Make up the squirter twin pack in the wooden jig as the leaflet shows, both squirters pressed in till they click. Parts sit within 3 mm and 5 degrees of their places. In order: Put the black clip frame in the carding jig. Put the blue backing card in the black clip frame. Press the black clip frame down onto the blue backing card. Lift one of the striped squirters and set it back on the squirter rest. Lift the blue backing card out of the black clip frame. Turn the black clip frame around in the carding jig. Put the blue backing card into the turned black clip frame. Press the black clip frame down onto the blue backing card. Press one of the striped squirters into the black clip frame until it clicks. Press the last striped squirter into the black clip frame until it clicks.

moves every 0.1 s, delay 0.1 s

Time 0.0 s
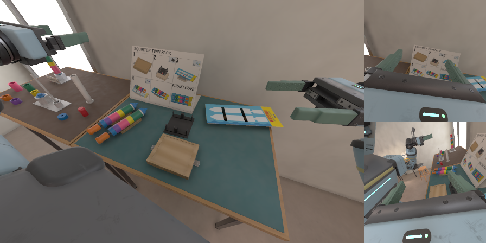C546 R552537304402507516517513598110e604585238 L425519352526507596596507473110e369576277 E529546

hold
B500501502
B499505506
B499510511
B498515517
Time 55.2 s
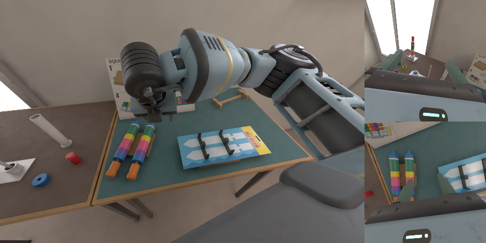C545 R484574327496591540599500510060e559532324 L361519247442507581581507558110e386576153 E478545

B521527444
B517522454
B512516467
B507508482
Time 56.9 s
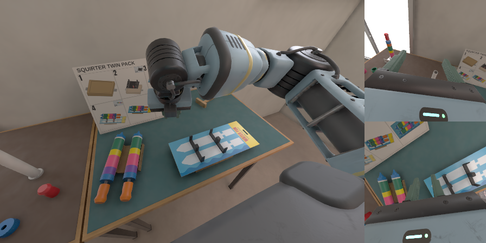C545 R496573332496592539600501509029e573533324 L365517255444522580582509556093e375558160 E478545

hold
Le498508509
Le498508510
R501500501 L501499500e498508510
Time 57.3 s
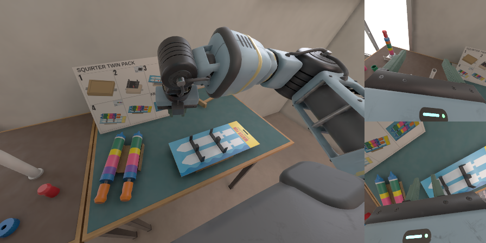C545 R498573333495592538600501509029e576534324 L367516257444525579582509556093e374556164 E478545

Le498508510
L499500499e498510512
Le498510513
Le498509514
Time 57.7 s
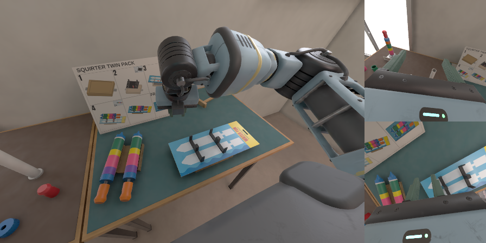C545 R498573333496592538600501508029e576534324 L367516256444525579583509556093e373560168 E478545

Le498510515
Le498511517
L499500500e499511519
Le499512521
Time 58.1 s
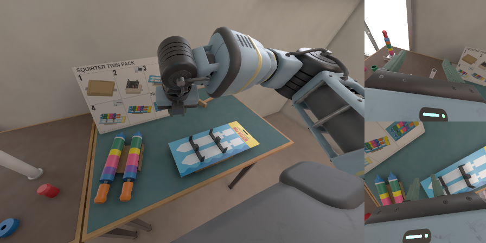C545 R498573333496592538600501508029e576534324 L367516257444525579583509556093e372564175 E478545

Le500511523
L500500499e501510525
R506500502499500500485 L503499503498500499500e498499519
R516502506499501501500 L509499511495501497500e494476503
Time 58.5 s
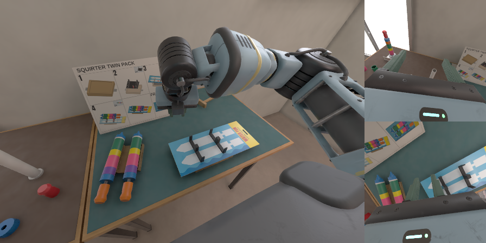C545 R498574333496592538600501508029e576534324 L367516257444525579583509555093e372569185 E478545

R524502510498501501500 L514498515492501496500e491457484
R527502511498501501500 L515498515491501495500
R524502509498501501500 L513499513493501495500
R518503506 L510501510494500496500e498466490
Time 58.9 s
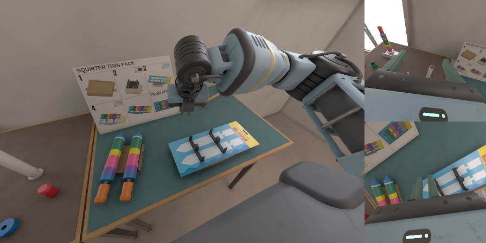C545 R507574337495593536600503507014e585535322 L372516262447536577584510553093e369554181 E478545

R515503505499501500500 L508502508495500496500e498482508
R515503504 L508501508496500496500
R515503504499501500500 L510501510495501497500
R515503505 L511501510495501498500
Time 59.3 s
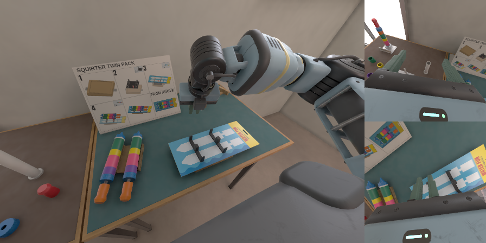C545 R514575339495594535600503506014e593537321 L376516266449545574584509553093e368546184 E478545

R516503505499501501500 L510501509495501497500
R522505505e521501491 L516502512494501496500
R531509505500502500500 L525503517491501494500e503479535
R537511505500502500500 L531504522488501493500
